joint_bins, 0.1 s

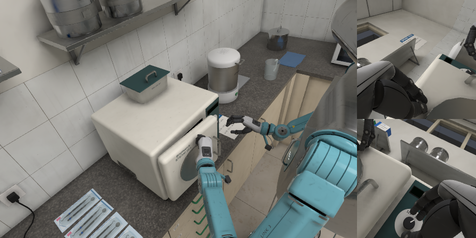R joints 5 32 -55 102 -97 -39 124, 430 -76 226, 81 34 -48, 48 11 87, 32, tips 15 23 124, 21 70 125, 4 70 125. L joints 9 53 -37 117 34 2 -5, 446 145 308, 69 -41 -59, -29 60 -75, 0, tips 15 -41 124, 22 -51 125, 4 -49 125. Torso joints 536. Camera 41 623 1002, 55 -52 -66, -75 -64 -12

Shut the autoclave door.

128 128 128 128 128 128 128 84 128 128 128 128 128 128 128 128 128 128 126 130 128 127 125 127 0 128 128 128 128 128 128 128 128 128 128
